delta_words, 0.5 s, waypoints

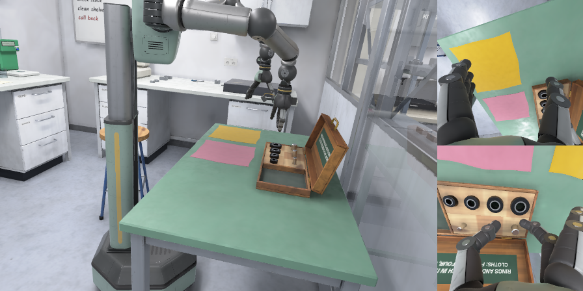R 297 327 1247, 1 100 3, 6 -3 100, 33, tips 0 -26 145, 23 100 132, 0 25 147, -23 100 132. L 248 260 1543, 0 100 0, 84 0 -54, 126, tips 0 76 145, 23 -74 147, 0 -74 147, -23 -74 147. Base. Camera 465, 3 33 94, 100 -8 0

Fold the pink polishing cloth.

R left 11 up 2 near 1 tipaway 0 open 1t500500500i500503497m500500500r500503497 L right 0 tipaway 0 B500500500
